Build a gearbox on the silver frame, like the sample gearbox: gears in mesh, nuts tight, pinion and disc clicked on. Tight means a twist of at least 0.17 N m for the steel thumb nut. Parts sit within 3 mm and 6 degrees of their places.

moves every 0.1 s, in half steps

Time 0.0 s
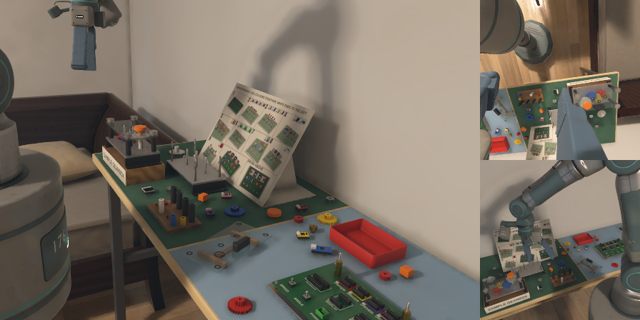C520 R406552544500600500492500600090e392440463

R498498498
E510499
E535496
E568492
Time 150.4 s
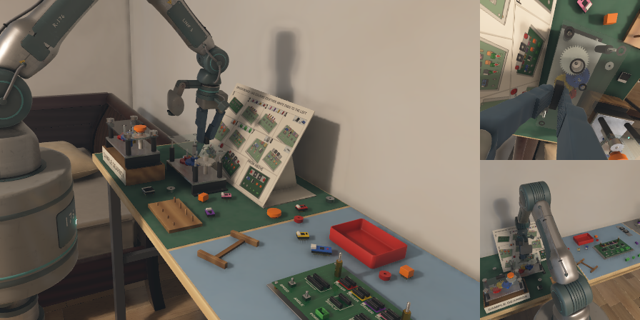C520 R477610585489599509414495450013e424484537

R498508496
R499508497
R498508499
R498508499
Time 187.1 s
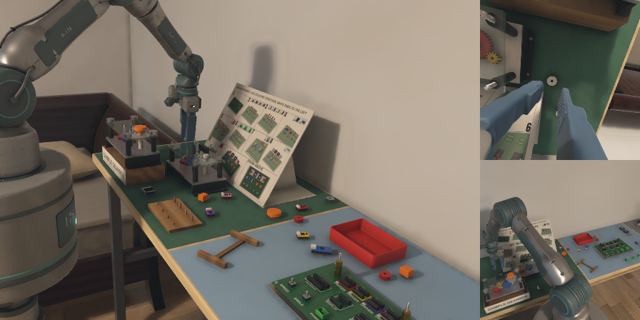C520 R460622628497600508461492592030e417498562

R495534496
R495552496500502500500
R496554494
R497544497
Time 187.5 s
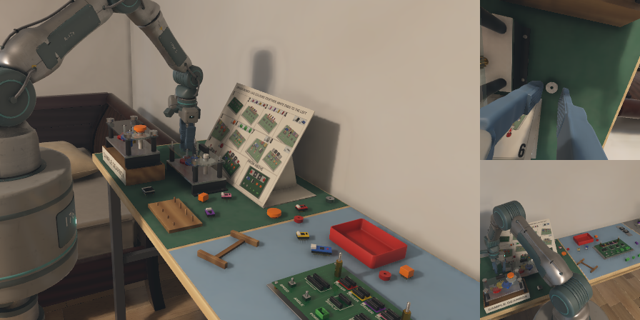C520 R459632627497600507462492592030e419503565

R499532497503500499500
R499526497
R499522497
R496518498
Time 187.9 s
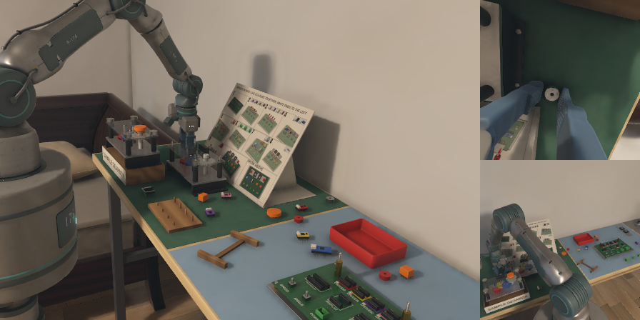C520 R460639627497600508462491592030e420507567

R498510499
hold
hold
R500500496500500500485
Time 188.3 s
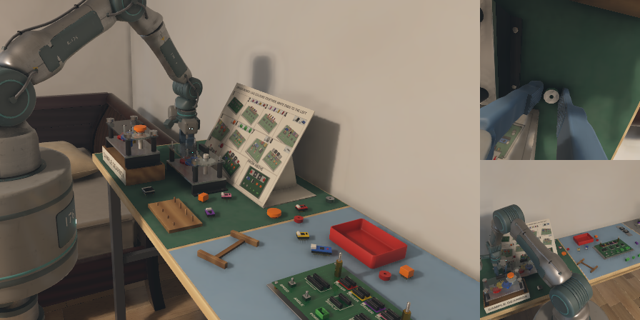C520 R459640627497600508462491592030e421508567

R501500494
hold
hold
hold
R499496497
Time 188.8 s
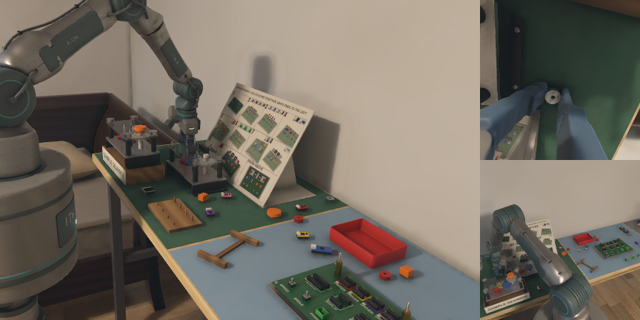C520 R460640627497600509462491592023e421508567

R499482497
R499462497
R497424497
R496400494500494500500
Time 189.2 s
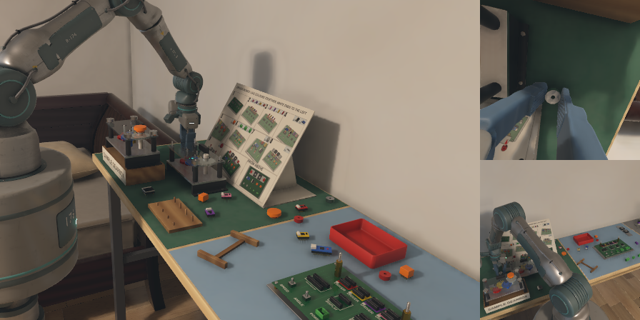C520 R460635626497600509462491592023e419503565

R496410490500468500500
R495440482499440502500
R495462479499422502500
R495468476499416502500
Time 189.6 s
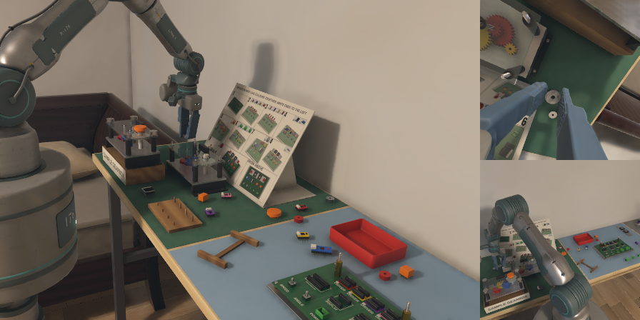C520 R459619624495600507436491576023e417495559

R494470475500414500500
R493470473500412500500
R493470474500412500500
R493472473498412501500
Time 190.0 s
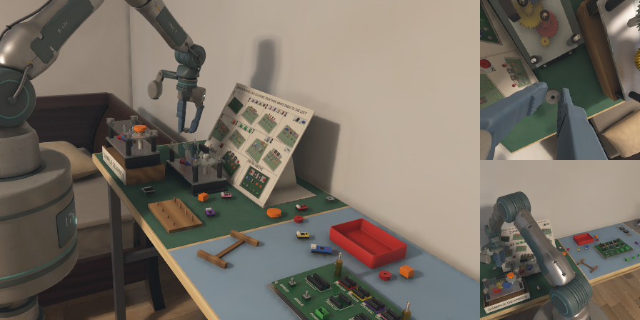C520 R458613619491600502402491515023e416492557

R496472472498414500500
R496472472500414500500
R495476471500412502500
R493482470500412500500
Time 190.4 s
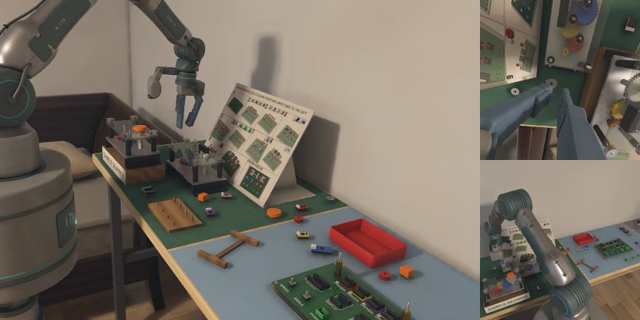C520 R457608613491600496412490453015e414489554

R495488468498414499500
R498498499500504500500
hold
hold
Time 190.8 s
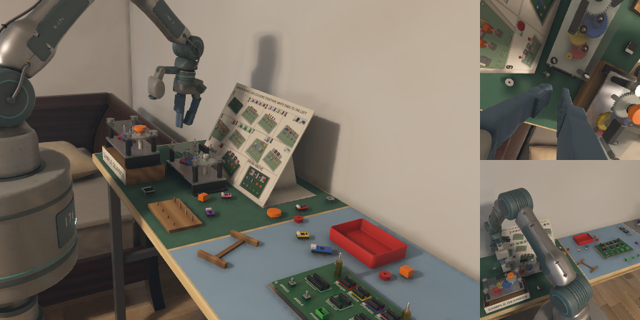C520 R457607611492600495421490439015e414488554

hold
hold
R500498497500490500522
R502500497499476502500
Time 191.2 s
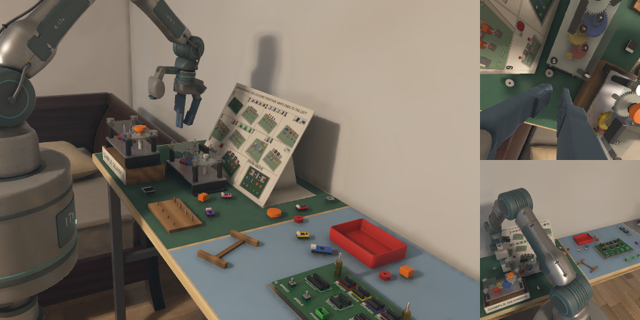C520 R457607612492600495421490439015e414488554

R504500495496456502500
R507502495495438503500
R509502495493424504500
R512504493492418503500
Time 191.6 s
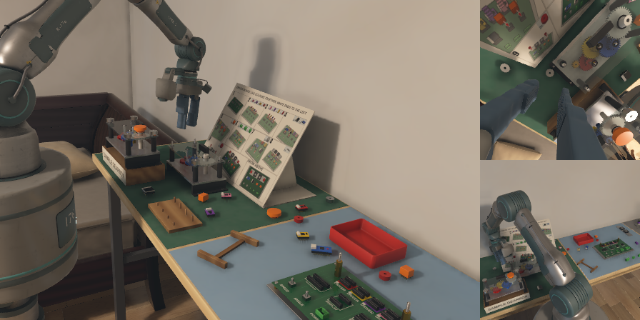C520 R459608611493599487454485413037e415491557

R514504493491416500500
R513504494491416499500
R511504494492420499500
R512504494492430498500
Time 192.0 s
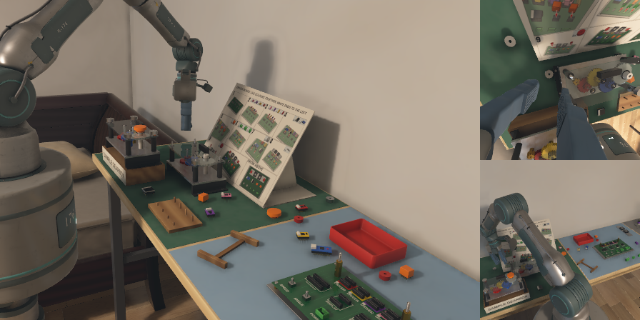C520 R462610610502598479512479403037e414493559

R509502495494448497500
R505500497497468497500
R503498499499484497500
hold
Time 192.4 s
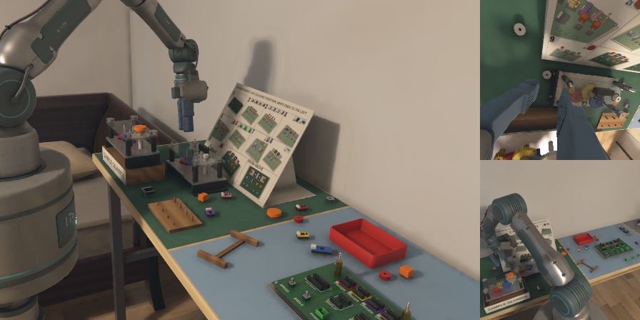C520 R464610610509597478538476411037e412493560

hold
hold
R501508498
R504522500500502500500
R504534502
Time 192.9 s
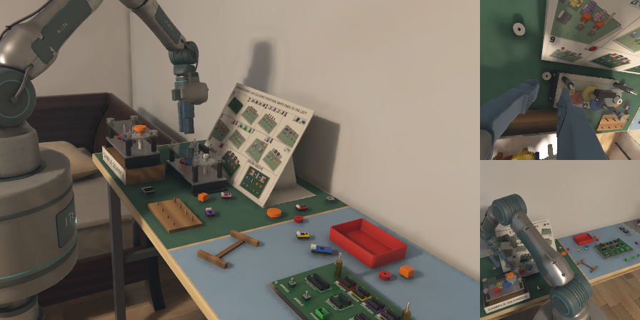C520 R464613610509597478538476411037e413494561

R502536501
R498534499
R499530497
R497530497
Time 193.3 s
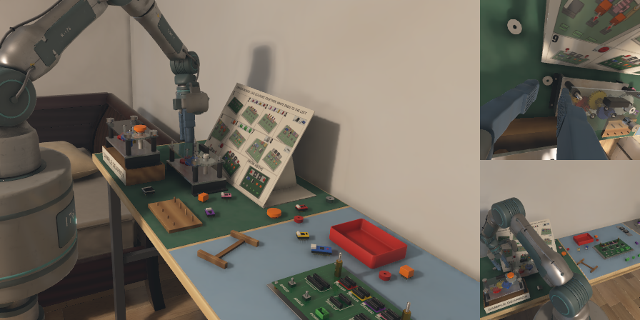C520 R465620610509597477537476410037e415499564

R499530497
R498528499
R498530499
R498530499
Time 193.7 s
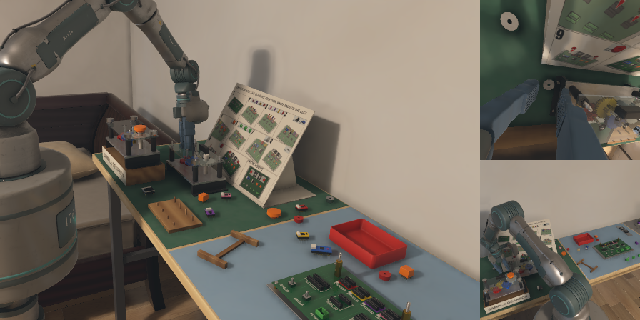C520 R465627610509597477537476410037e417502566

R499530497
R499530497
R499528497
R497526497
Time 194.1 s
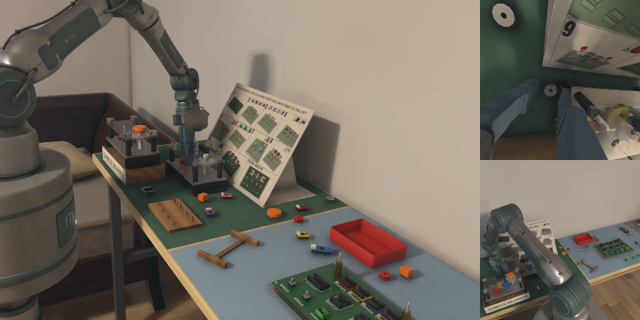C520 R465633611509597478537476410037e418506568

R499522497
R497512501
R495502507
R490498518
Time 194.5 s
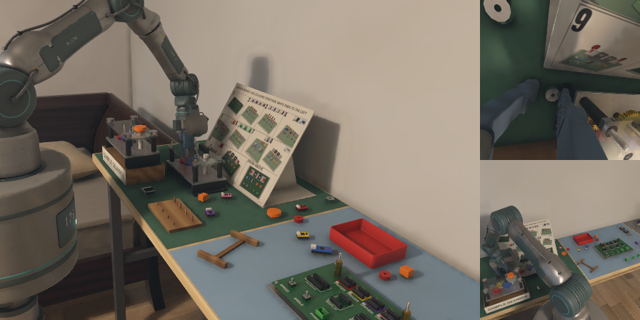C520 R465638611509597477537476411037e418509569

R487496525
R486496527
R486496527
R486496529
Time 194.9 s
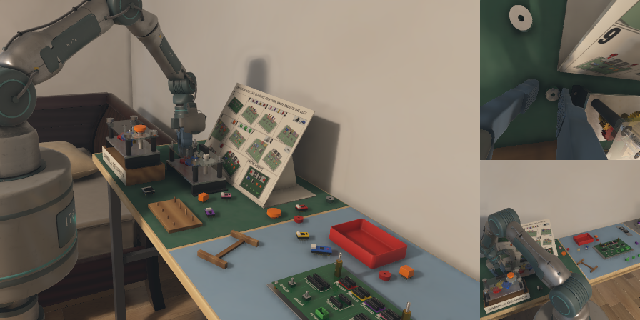C520 R462638617509597478537476410037e417511572

R485498526
R488498519
R493498512
hold
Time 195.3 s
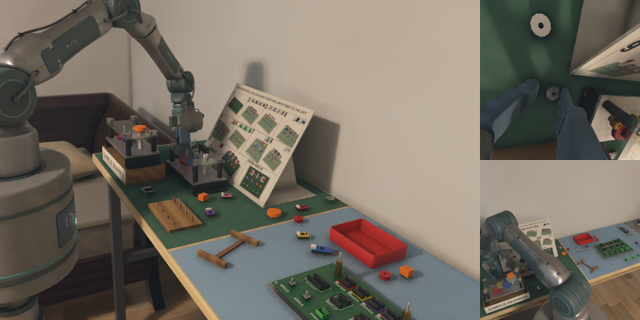C520 R460638622509597477537476410037e415513574

R497496501
hold
hold
hold
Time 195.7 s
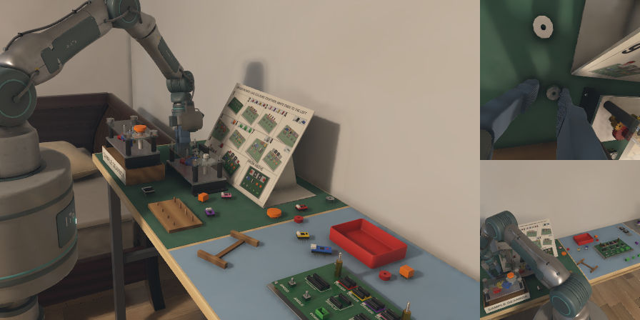C520 R460638622509597478537476410037e415513574

R502500496504490502493
R503502493506482502500
R503504493505484502500
R502504496504490500500
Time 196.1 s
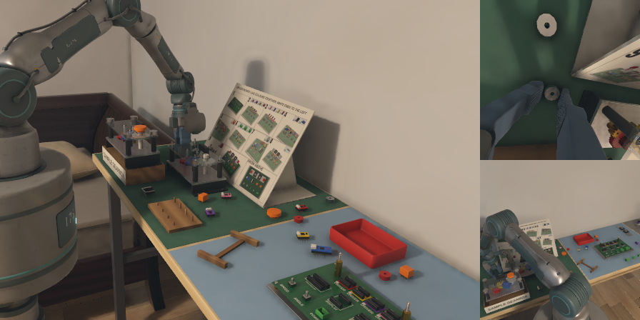C520 R460639622510598481546479414030e416512573

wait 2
R499498497500500500500
hold
R498496499500500500485
hold
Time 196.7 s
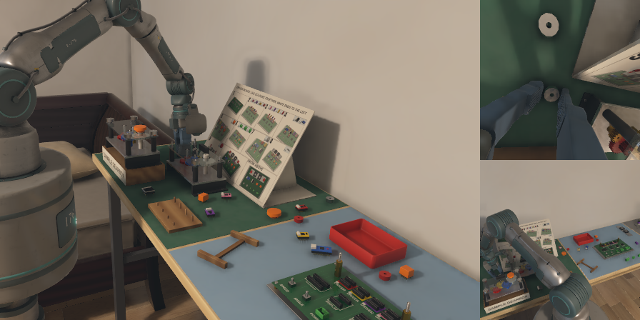C520 R461639622510598482547480414030e416512573

R496498500
hold
hold
R498498499500500500493
R498494499
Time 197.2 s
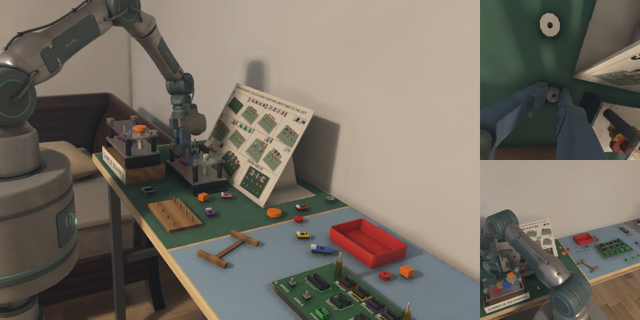C520 R460639622510598482547479414022e416512573

R498482499
R499464497
R499432497
R498404495500498500500
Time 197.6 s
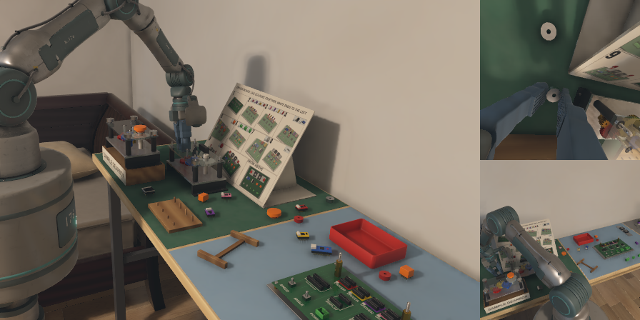C520 R461630622510598483548480414022e414507571

R494390474498492499500
R488392449497482501500
R484404425497476501500
R481426411496474499500
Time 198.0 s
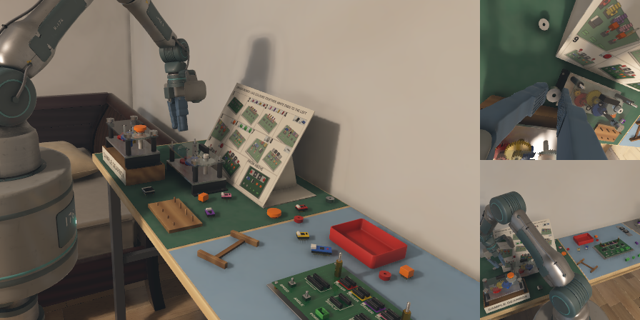C520 R458609611513598483559479422022e409490559

R479470403496474499500
R478508406496476499500
R484522427497482500500
R489514454499490499500
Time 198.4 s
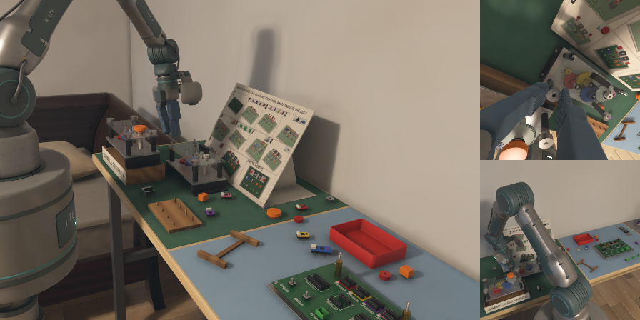C520 R455610594516597484570477432022e405480549

R495506477499496499500
hold
R497498497
hold
hold
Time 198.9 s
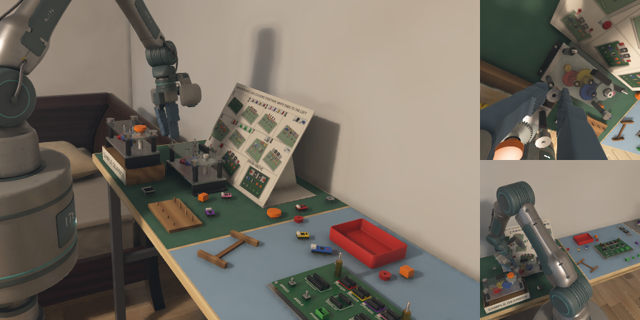C520 R454610592517597483570476433022e405479548

hold
R499498499
R499502499499500499500
R499504499499500496500
R497506500497498494500
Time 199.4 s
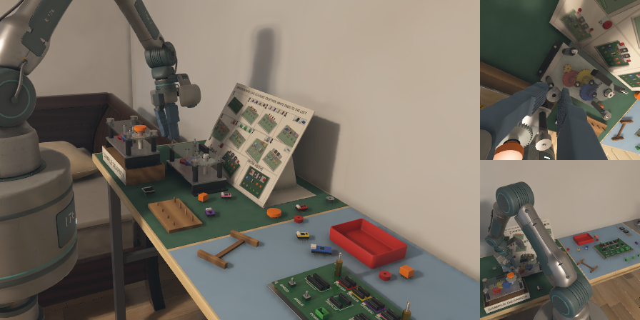C520 R454611592518597483570475433022e405480549

R497506500
R499508499499500499500
R500508497
R499508499
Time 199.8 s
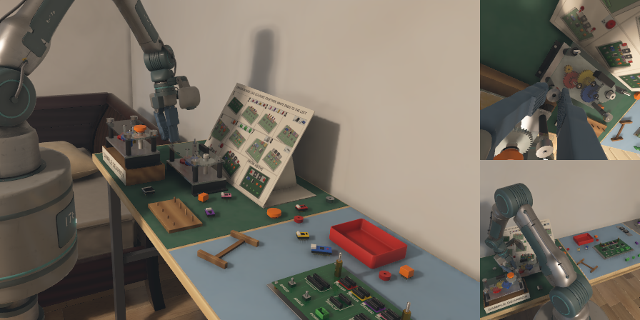C520 R454614592520596481570473434022e405481551

R499508499
R499508499
R497508497
R497508497
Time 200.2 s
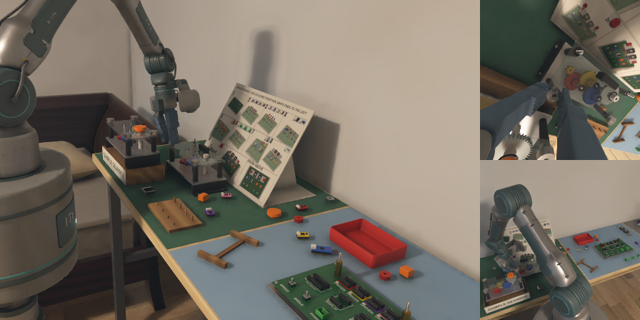C520 R454616593519596481570473434022e406482552

R499504499
hold
hold
R497500497500516500504
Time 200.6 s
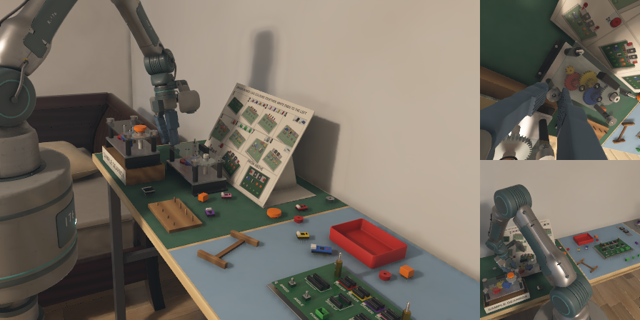C520 R454616592519596481569473433022e406482552

R494500497500536500500
R491500494500560500500
R488500495500580500500
R485500497500598500500
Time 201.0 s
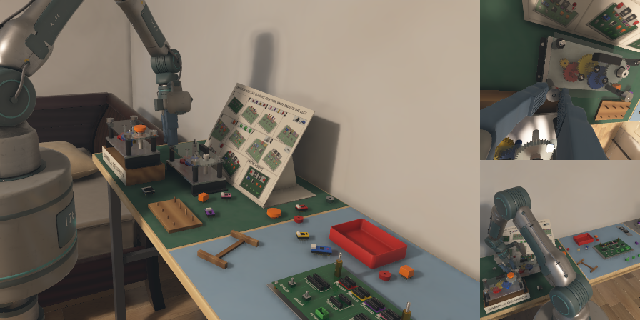C520 R453616592508596474530473409022e408485554

R485500500500610500500
R483500502500614500500
R484500506500616500500
R485500509500616500500
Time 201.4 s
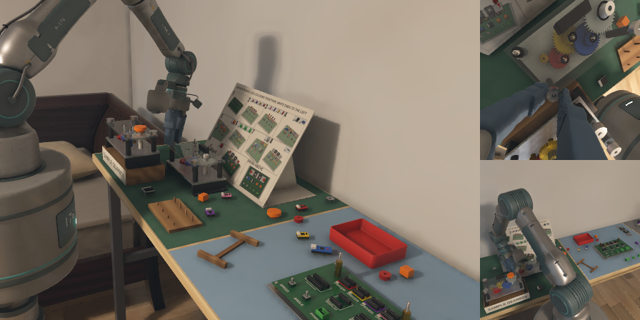C520 R450616592489596475462473411022e414488554

R487500510500616500500
R489500512500616500500
R492500514499616501500
R496500514499616502500
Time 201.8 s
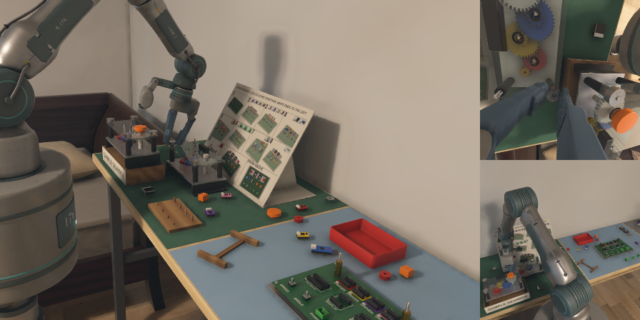C520 R449616595474596492409473469022e418488550

R499500515500616500500
R502500514500616500500
R505500514500616502500
R507500510501616502500
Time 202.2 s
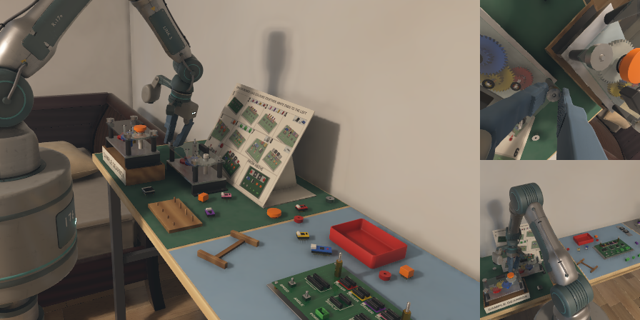C520 R450616598478596516422473557022e418484544

R508502509500616500500
R511502506500616500500
R510502503499612502500
R508502501499594502500
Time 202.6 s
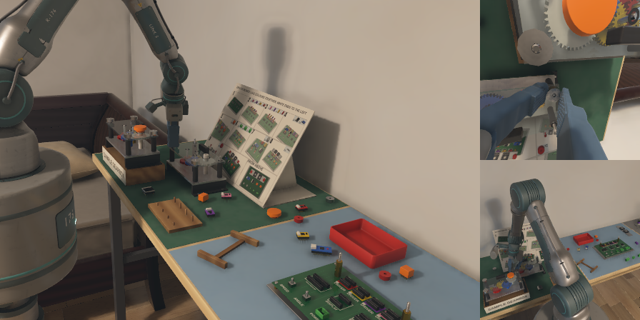C520 R452616599495596527480473594022e414479541

R506502499500570500500
R502500500502540500500
hold
hold
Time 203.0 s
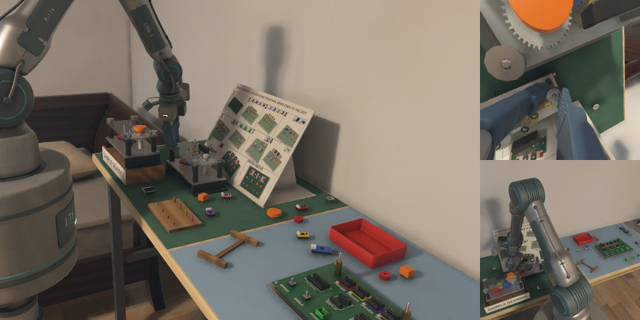C520 R453616598503596527513473595022e411478540

R494502503494494501514
R491502505486484502508
R488502503482462500500
R488504497484438499500
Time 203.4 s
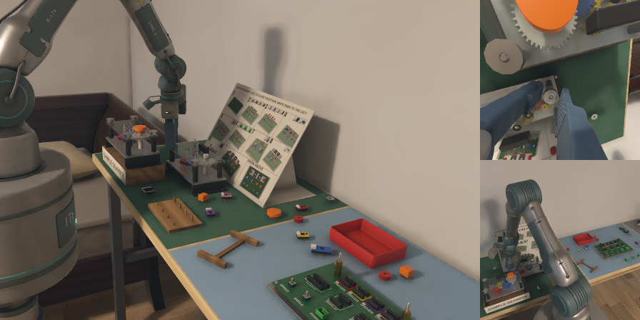C520 R452617599499598517494483598030e411479543

R486500496490412498500
R485498494498394498500
R485496489500386500500
R487496486500384500500
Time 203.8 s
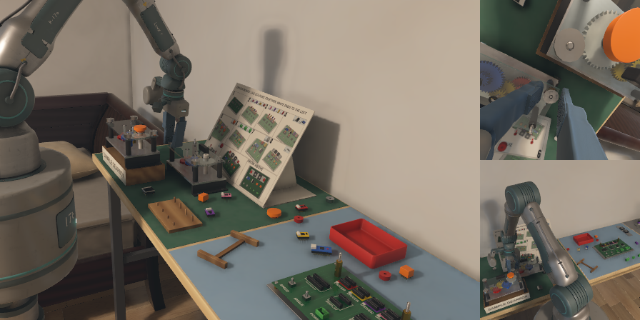C520 R450617598491599511434486574030e413481545

R489498485500384500500
R492498486501386502500
R495498485500386500500
R500496482500386500500
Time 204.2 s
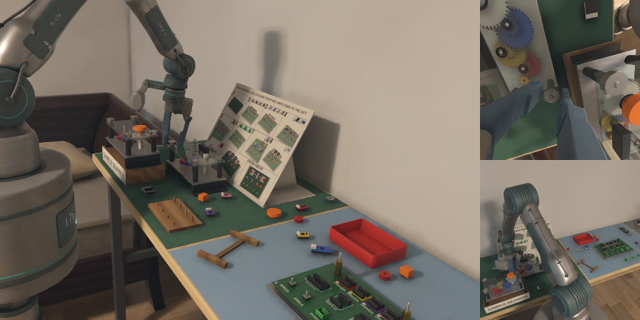C520 R448617595486599499402486489030e414483547

R502496482500386500500
R506498483500386500500
R508498486501386498500
R511498488500386497500
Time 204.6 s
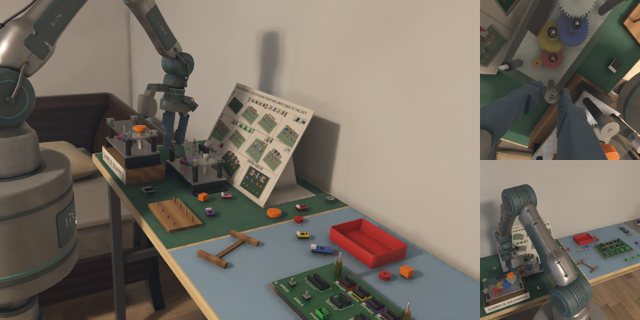C520 R450617592491599489443486419030e413484549

R511496491499386498500
R512498493499386498500
R514498498500386500500
R514496501500390500500
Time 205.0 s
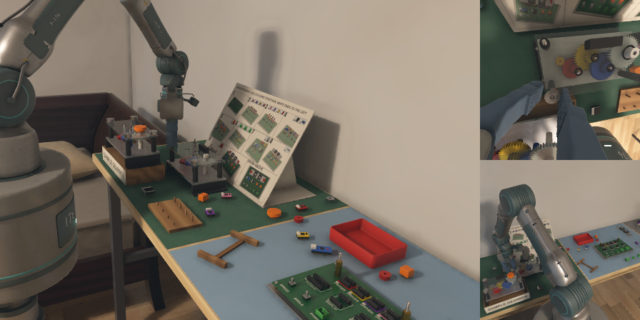C520 R453617592502599486522486403030e411483550

R510496501500406498500
R506498502501430498500
R502498501501462498500
hold
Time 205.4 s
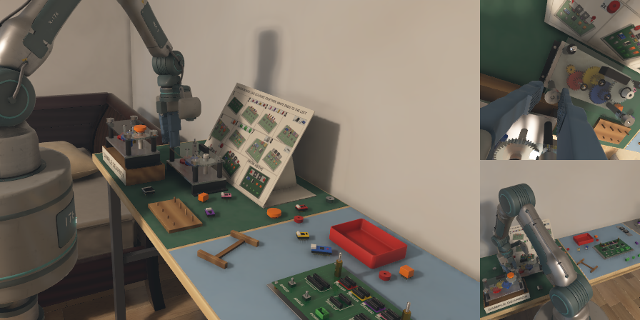C520 R454618592509599489560486422030e409482550

R498496499
R498496499500500500500
hold
hold
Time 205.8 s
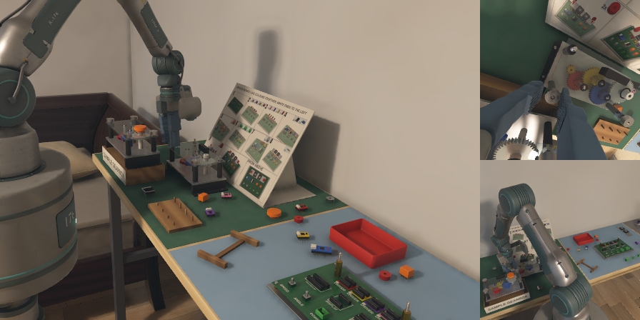C520 R454617592509599488561486422030e409482550

R498498499500502500486
R498498499500504500500
R497498498500516500500
R495496496500534500500
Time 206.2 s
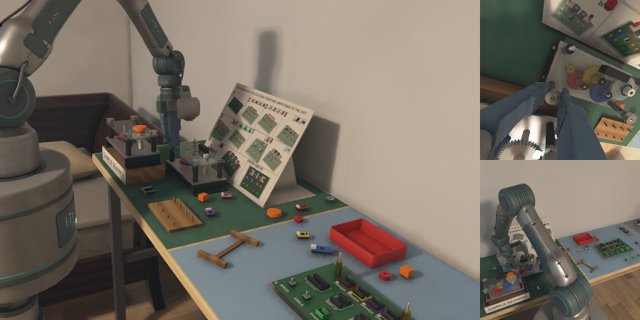C520 R454618593508599488554485417023e410483550

R492496494500556500500
R490496494501576498500
R487496494500594500493
R486496498500604500504
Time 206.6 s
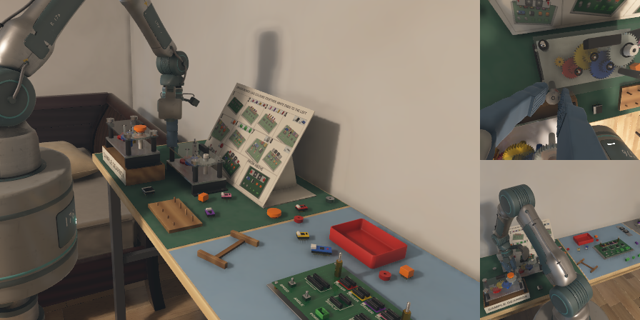C520 R452618592500599486498486401022e411484550

R486496501500608500500
R486496504500610500500
R487496504500610500500
R488496507500610500500
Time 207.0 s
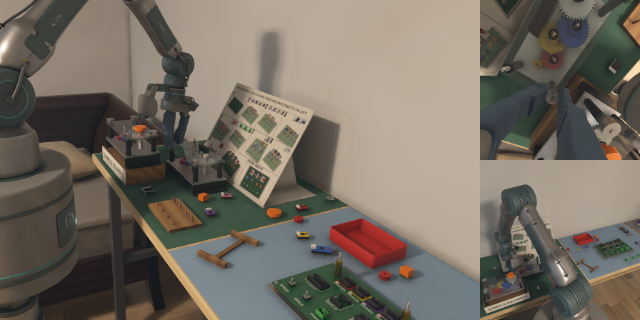C520 R450618593490599490427486433022e413484549

R491496508501610501500
R494496511502610501500
R497496512500610500500
R499496512500610500500
